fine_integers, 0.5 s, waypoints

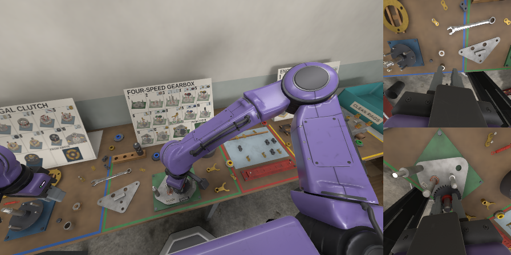R 323 -28 86, 0 0 -100, 81 -58 0, 25. L 356 364 160, 0 0 -100, -26 -96 0, 23. Base. Camera 126 -19 634, 64 -16 -75, -24 -97 0
32318,-2754,8589,-27951,-14339,-54,2522,35628,36406,15963,31108,-4196,60,2301,0,0,0

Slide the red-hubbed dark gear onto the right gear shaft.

32337,-2799,5286,-27972,-14319,-56,0,35608,36406,15978,31110,-4197,60,2301,21,-3,-3
